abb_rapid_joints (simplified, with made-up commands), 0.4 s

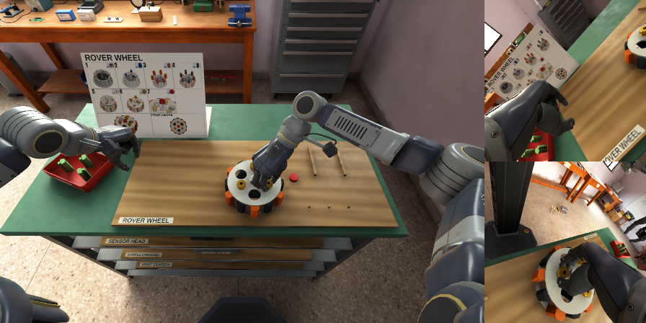R joints 31 75 -90 73 112 -82 -86, 451 -75 98, -1 -1 -100, -57 82 0, 18, tips 14 30 124, 23 63 125, 6 64 125, -10 40 63, -21 39 57. L joints 79 82 -90 109 72 -57 17, 474 296 173, 0 0 -100, -96 26 0, 17, tips 15 -25 124, 15 -69 126, 6 -43 74, -10 -40 66, -21 -39 59. Torso joints 604. Base. Head 0 52. Camera 109 0 638, 61 0 -79, 0 -100 0
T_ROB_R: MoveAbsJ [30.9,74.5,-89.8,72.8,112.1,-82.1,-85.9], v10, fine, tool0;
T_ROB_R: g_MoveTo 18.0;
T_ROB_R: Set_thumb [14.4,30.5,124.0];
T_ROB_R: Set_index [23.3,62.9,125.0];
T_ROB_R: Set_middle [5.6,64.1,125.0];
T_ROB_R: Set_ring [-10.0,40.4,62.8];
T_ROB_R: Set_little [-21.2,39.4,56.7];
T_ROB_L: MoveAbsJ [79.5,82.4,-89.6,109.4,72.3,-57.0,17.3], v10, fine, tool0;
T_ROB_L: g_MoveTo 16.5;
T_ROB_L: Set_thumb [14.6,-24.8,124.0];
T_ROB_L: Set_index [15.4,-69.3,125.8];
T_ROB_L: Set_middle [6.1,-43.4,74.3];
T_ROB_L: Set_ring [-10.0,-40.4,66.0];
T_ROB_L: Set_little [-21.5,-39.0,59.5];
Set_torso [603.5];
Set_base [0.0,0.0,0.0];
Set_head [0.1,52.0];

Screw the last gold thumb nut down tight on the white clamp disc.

T_ROB_R: MoveAbsJ [46.6,75.4,-97.6,96.0,94.3,-51.8,-34.0], v300, fine, tool0;
T_ROB_R: g_MoveTo 3.2;
T_ROB_R: Set_thumb [17.7,51.6,116.8];
T_ROB_R: Set_index [21.7,52.5,122.0];
T_ROB_R: Set_middle [5.3,53.1,121.0];
T_ROB_R: Set_ring [-9.9,40.4,58.9];
T_ROB_R: Set_little [-20.4,40.0,54.0];
T_ROB_L: MoveAbsJ [79.3,82.4,-89.6,109.3,72.4,-57.0,17.3], v10, fine, tool0;
T_ROB_L: g_MoveTo 16.8;
T_ROB_L: Set_thumb [14.5,-24.9,124.0];
T_ROB_L: Set_index [15.3,-69.0,125.7];
T_ROB_L: Set_middle [6.0,-43.5,74.6];
T_ROB_L: Set_ring [-10.1,-40.5,66.0];
T_ROB_L: Set_little [-21.3,-39.1,60.0];
Set_head [0.2,52.0];
